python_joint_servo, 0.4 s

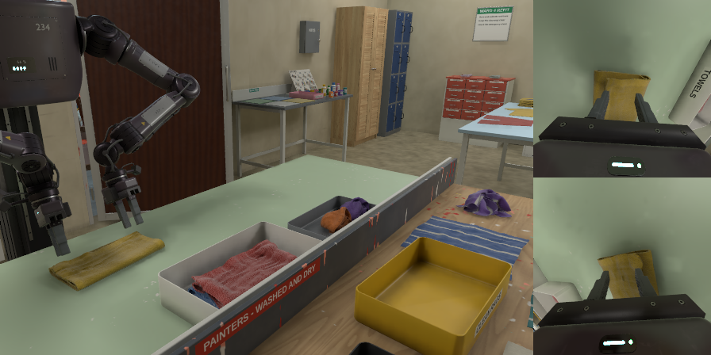R joints 63 32 -117 112 -47 -61 77, 344 -98 71, 42 -3 -91, -89 16 -42, 46. L joints 40 46 -97 116 -27 -68 40, 329 114 69, 42 3 -91, 90 16 41, 46. Torso joints 884. Base. Camera 1314 -481 562, -60 74 -31, 78 63 0
right.servo_j([1.098, 0.555, -2.047, 1.951, -0.827, -1.058, 1.344])
right.gripper.move(0.046)
left.servo_j([0.695, 0.802, -1.699, 2.021, -0.474, -1.186, 0.691])
left.gripper.move(0.046)
torso.move(0.884)
base.move(0.000, 0.000, 0.000)

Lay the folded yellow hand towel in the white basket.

right.servo_j([1.000, 0.588, -1.827, 1.916, -1.052, -0.977, 1.616])
left.servo_j([0.387, 0.743, -1.214, 1.984, -0.859, -1.220, 0.975])
